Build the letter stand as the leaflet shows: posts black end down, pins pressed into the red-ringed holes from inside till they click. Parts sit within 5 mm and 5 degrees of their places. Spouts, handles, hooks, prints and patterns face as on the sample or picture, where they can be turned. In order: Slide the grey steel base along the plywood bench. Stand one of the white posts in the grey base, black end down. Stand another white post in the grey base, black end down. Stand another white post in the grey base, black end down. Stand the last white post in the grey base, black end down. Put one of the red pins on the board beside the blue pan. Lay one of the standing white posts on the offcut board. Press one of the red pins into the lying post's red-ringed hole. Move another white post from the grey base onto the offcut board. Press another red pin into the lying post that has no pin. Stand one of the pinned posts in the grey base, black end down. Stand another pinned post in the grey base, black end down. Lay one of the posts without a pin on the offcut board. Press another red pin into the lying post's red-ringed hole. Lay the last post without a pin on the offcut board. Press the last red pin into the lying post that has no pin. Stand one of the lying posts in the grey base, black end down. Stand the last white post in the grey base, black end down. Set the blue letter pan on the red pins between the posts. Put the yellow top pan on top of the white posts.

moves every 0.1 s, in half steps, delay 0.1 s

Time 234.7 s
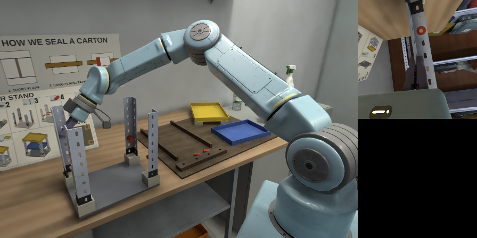C523 R413574398443571458561502421002e519511414

hold
hold
hold
R507490495502496502500
R509490493505494503500
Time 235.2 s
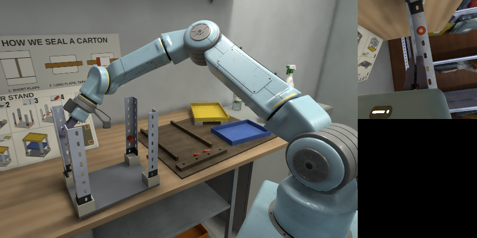C523 R413574398443571458561502421002e519511414

R503494506495502497500
R493496521486510490500
R498496512491504495500
R509488491505496503500
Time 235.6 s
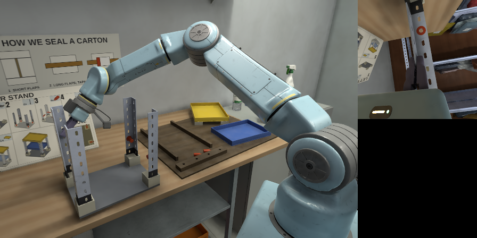C523 R412575400444571457559498419002e518513414

R517484477511490508500
R516488484509490509500
R508492499500496502500
R498494514491504495500
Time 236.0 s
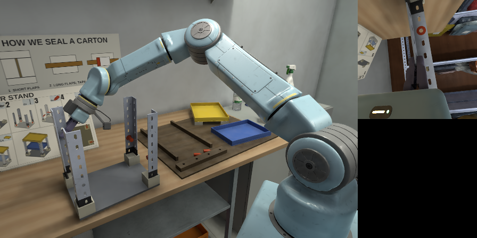C523 R414574396442571459563506422002e520510414

R493494521486508490500
R494490517488510490500
R502488502498502498500
R510486488505496505500
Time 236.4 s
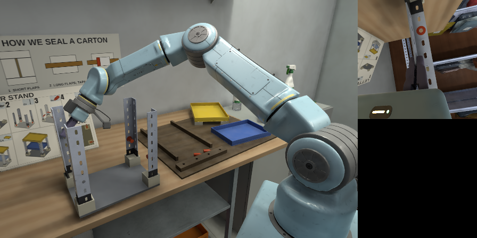C523 R412575399444571457559498420002e518513414

R515486482509490509500
R516488484509490509500
R508490499502498502500
R498492514491504495500
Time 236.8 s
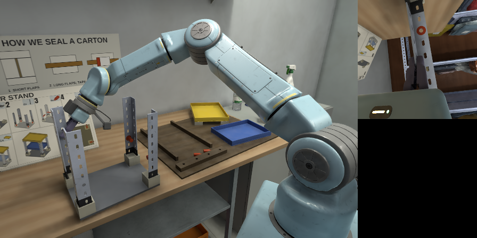C523 R414574396443571459563506422002e520510414

R493494521486508490500
R492492517487508492500
R502490502498502498500
R510486488505496505500
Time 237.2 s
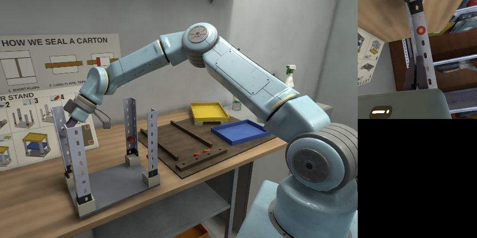C523 R412575399444571457560497420002e518513414

R515488480509490509500
R516488484509490509500
R508490499502498502500
R498492514491504495500
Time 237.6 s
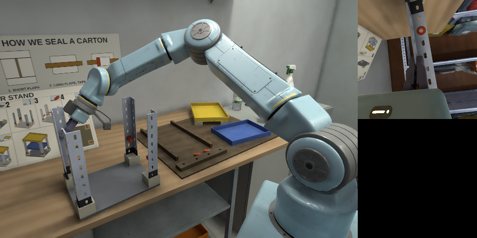C523 R414575396443571459563506422002e519510414

R493494521486508490500
R494492517487508492500
R502488502498502498500
R510486488505496507500
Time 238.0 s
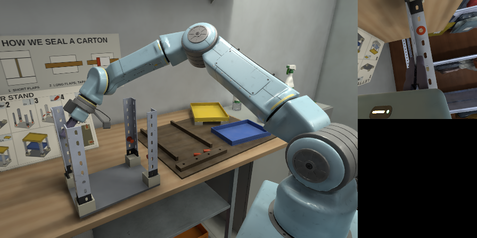C523 R412575400444571457559497419002e518513414

R515486482510490511500
R516486484509490509500
R506490499502498502500
R498494512491504495500
